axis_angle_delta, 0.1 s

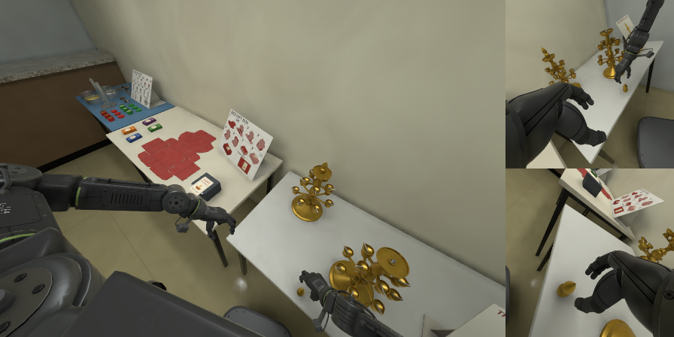R 309 -133 808, 0 -1 -100, 76 65 0, 43, tips 13 12 104, 20 67 105, 5 67 105, -8 34 55, -18 33 50. L 324 198 1024, -26 -22 -94, -64 77 0, 50, tips 13 -8 105, 20 -70 105, 5 -71 105, -8 -34 55, -18 -33 50. Base. Camera 129 26 1583, 66 22 -72, 32 -95 0

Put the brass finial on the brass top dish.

right position: -0.2 0.3 -1.8; rotation: -0.70 -0.65 -0.30 0.1; thumb: 0.0 0.0 0.0; index: 0.0 0.0 0.0; middle: 0.0 0.0 0.0; ring: 0.0 0.0 0.0; little: 0.1 0.0 0.0
left position: 0.0 0.0 0.0; gripper: 5.0; thumb: 0.0 0.0 0.0; index: 0.0 0.0 0.0; middle: 0.0 0.0 0.0; little: 0.0 0.0 0.0
base: 0.0 0.0 0.0
